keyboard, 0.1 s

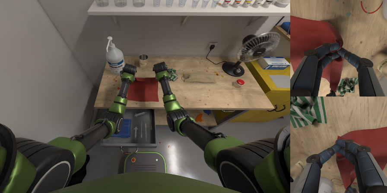R 106 720 638, 1 99 17, -7 17 -98, 0, tips 0 -4 144, 12 4 145, -12 4 147. L -107 725 627, -2 99 17, -7 -17 98, 0, tips 0 6 143, 12 -7 143, -12 -3 146. Base. Head 0 58. Camera 1725, 0 85 53, 100 0 0

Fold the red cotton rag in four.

R> f3 w7 L> f3 w7
